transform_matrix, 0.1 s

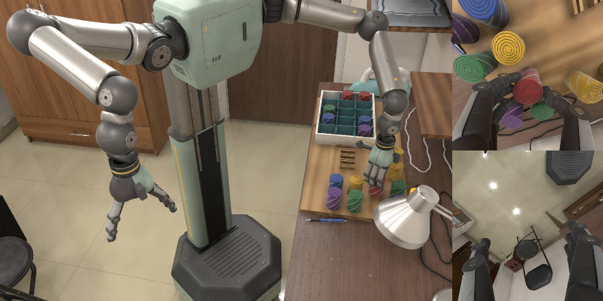R 421 -524 1187, 0 0 -100, 0 100 0, 126, tips 0 -75 145, 23 74 147, 0 74 147, -23 74 147. L 543 300 864, 1 0 -100, -10 99 0, 44, tips 0 32 144, 23 -20 146, 0 -30 146, -23 -20 147. Base. Camera 1081 -758 1880, -63 47 -61, 64 76 -7
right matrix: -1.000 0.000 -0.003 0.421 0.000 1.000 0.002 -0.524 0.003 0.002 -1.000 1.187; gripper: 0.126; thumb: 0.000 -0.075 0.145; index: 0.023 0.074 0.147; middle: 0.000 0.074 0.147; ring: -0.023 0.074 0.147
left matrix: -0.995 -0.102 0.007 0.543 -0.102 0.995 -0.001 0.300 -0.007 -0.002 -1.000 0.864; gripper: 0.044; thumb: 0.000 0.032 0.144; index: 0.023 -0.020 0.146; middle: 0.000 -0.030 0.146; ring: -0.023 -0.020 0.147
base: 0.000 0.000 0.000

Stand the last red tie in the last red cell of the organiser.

right matrix: -1.000 0.000 -0.002 0.420 0.000 1.000 0.001 -0.524 0.002 0.001 -1.000 1.187
left matrix: -0.995 -0.103 0.007 0.537 -0.103 0.995 0.000 0.305 -0.007 -0.001 -1.000 0.910; gripper: 0.030; thumb: 0.000 0.015 0.140; index: 0.023 -0.010 0.144; middle: 0.000 -0.021 0.144; ring: -0.023 -0.010 0.144
